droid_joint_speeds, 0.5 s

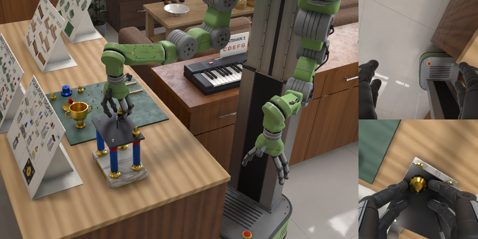R joints 12 4 74 26 129 135 18, 552 -304 973, -3 -1 -100, -16 99 0, 32, tips 18 -24 147, 18 24 147, -18 24 147, -18 -24 147. L joints 10 -34 60 87 119 149 -162, 384 252 908, 0 0 -100, 0 -100 0, 126, tips 18 74 147, 18 -74 147, -18 -74 147, -18 74 147. Torso joints 762. Base. Camera 1532 731 1956, -65 -49 -58, -63 78 4

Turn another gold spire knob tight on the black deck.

[-0.06, -0.27, 0.37, -0.13, 0.06, -0.14, -2.07, 0.74, 0.000, 0.000, 0.000, 0.000, 0.000, 0.000, 0.000, 0.000, 0.000, 0.000, 0.000, 0.000, 0.00, -0.01, 0.04, -0.01, -0.02, 0.03, -0.02, 0.00, 0.000, 0.000, 0.000, 0.000, 0.000, 0.000, 0.000, 0.000, 0.000, 0.000, 0.000, 0.000, -0.008, 0.000, 0.000, 0.000]
